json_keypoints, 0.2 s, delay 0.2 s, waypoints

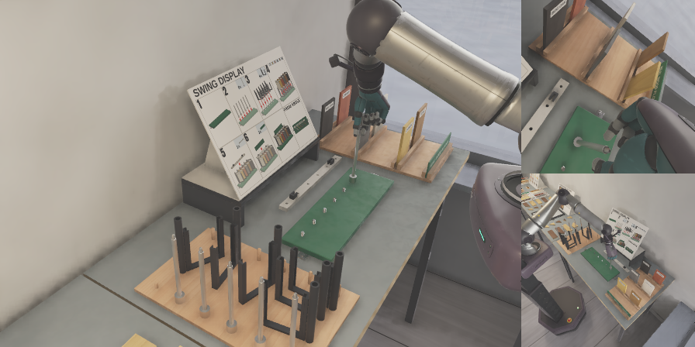R 365 -451 173, 14 29 -95, -43 -84 -32, 14, tips 16 26 125, 15 67 125, 7 43 74, -10 40 66, -21 39 60. Base. Camera 393 773 773, 17 -83 -53, -98 -21 1
{"arm": {"points": [348.0, -485.0, 286.8, 372.3, -436.3, 178.5, 357.6, -465.2, 167.6], "thumb": [15.6, 25.9, 124.8], "index": [15.0, 67.1, 125.2], "middle": [6.6, 43.4, 73.6], "ring": [-9.7, 40.1, 66.3], "little": [-21.0, 39.2, 59.9]}, "base": [0.0, 0.0, 0.000]}

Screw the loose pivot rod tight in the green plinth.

{"arm": {"points": [389.0, -482.8, 287.9, 358.5, -438.1, 179.4, 377.1, -465.2, 168.6], "thumb": [15.6, 26.0, 124.8], "index": [14.4, 66.7, 125.1], "middle": [6.5, 43.9, 73.1], "little": [-21.6, 39.0, 59.1]}, "base": [-0.1, 0.0, 0.001]}
